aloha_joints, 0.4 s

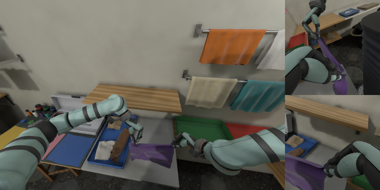R joints 98 64 -126 140 164 50 -35, 350 -94 304, -3 57 -82, 100 5 0, 0, tips 15 37 105, 18 44 106, 4 35 104. L joints 50 48 -51 103 135 -89 3, 340 86 302, -47 -2 -88, -5 100 0, 0, tips 14 -34 105, 18 -43 106, 3 -37 105. Torso joints 400. Base. Head 9 36. Camera 86 13 768, 80 12 -59, 15 -99 0
[0.881, 0.831, -0.889, 1.796, 2.349, -1.558, 0.047, 0.00, 0.014, -0.034, 0.105, 0.018, -0.043, 0.106, 0.003, -0.037, 0.105, 1.709, 1.115, -2.192, 2.444, 2.866, 0.869, -0.614, 0.00, 0.015, 0.037, 0.105, 0.018, 0.044, 0.106, 0.004, 0.035, 0.104, 0.400, 0.000, 0.000, 0.000, 0.149, 0.621]

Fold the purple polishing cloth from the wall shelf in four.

[0.847, 0.842, -0.881, 1.854, 2.287, -1.521, 0.045, 0.00, 0.017, -0.067, 0.088, 0.015, -0.022, 0.095, 0.005, -0.027, 0.099, 1.662, 1.131, -2.188, 2.460, 2.808, 0.887, -0.608, 0.00, 0.017, 0.068, 0.088, 0.015, 0.022, 0.095, 0.005, 0.028, 0.099, 0.400, 0.000, 0.000, 0.000, 0.149, 0.622]
